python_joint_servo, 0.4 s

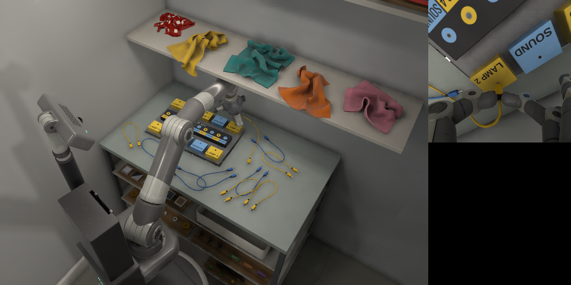R joints -21 42 -5 60 -24 79 -70, 769 199 69, 22 -3 -97, 41 91 6, 5, tips 0 -16 157, 30 104 172, 0 13 160, -30 107 171. Torso joints 533. Base. Camera -233 -691 1381, 46 48 -74, 73 -69 0
arm.servo_j([-0.360, 0.738, -0.094, 1.039, -0.425, 1.376, -1.227])
arm.gripper.move(0.005)
arm.move_thumb(0.000, -0.016, 0.157)
arm.move_index(0.030, 0.104, 0.172)
arm.move_middle(0.000, 0.013, 0.160)
arm.move_ring(-0.030, 0.107, 0.171)
torso.move(0.533)
base.move(0.000, 0.000, 0.000)

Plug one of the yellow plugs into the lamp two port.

arm.servo_j([-0.357, 0.761, -0.090, 1.052, -0.415, 1.346, -1.215])
arm.gripper.move(0.000)
arm.move_thumb(0.000, 0.003, 0.145)
arm.move_index(0.030, 0.102, 0.173)
arm.move_middle(0.000, -0.017, 0.139)
arm.move_ring(-0.030, 0.109, 0.170)
torso.move(0.532)
